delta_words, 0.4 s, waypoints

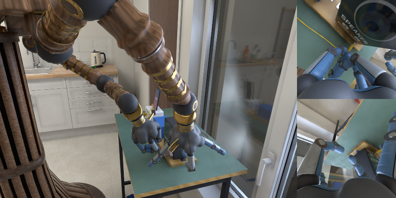R 153 483 619, 14 97 21, -9 -20 98, 25, tips 0 -22 163, 146 0 158, 0 22 163, -146 0 157. L 42 512 729, 45 88 13, 85 -47 23, 0, tips 0 -33 118, 10 1 179, 0 5 156, -9 1 179. Base. Camera 1369, 0 33 94, 100 0 0

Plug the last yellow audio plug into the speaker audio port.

R left 1 up 1 away 1 tipaway 0 open 1t500500500i500500501m500500499r500500500 L right 2 down 1 away 1t500499504i488500493m500510492r513500492
